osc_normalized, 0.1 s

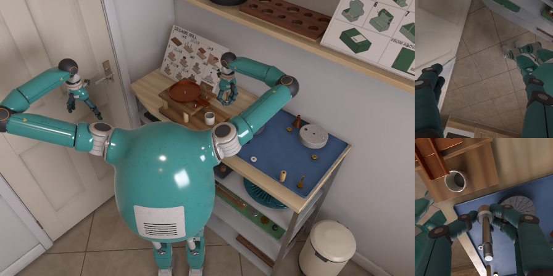R 427 -251 167, 0 -1 -100, 57 -82 0, 16, tips 0 -17 145, 12 17 147, -12 16 147. L 251 378 239, 0 -1 -100, -35 -94 0, 126, tips 0 75 145, 12 -74 147, -12 -74 147. Base. Camera -797 -186 1198, 69 2 -73, 2 -100 0

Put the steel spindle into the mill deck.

[0.080, 0.153, 0.035, 0.004, -0.005, 0.261, 0.98, 0.000, 0.000, 0.000, 0.000, 0.000, 0.000, 0.000, 0.000, 0.000, 0.000, 0.000, 0.000, 0.000, 0.000, 0.000, -1.00, 0.000, 0.000, 0.000, 0.000, 0.000, 0.000, 0.000, 0.000, 0.000, 0.000, 0.000, 0.000]
